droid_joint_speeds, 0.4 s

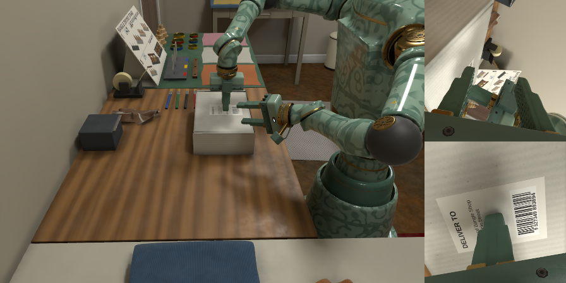R joints 112 3 -120 75 -92 77 131, 538 -5 96, 1 0 -100, -100 -3 -1, 0. L joints 81 61 -109 136 -15 -58 -144, 490 139 153, 85 -48 -23, 28 4 96, 48. Torso joints 269. Base. Camera 581 1005 648, 0 -82 -57, -100 0 0

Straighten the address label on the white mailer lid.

[-0.01, 0.00, 0.00, 0.00, 0.00, -0.01, 0.00, 0.98, 0.11, 0.30, 0.05, -0.03, 0.03, 0.22, -0.02, 0.49, 0.000, 0.000, 0.000, 0.000]
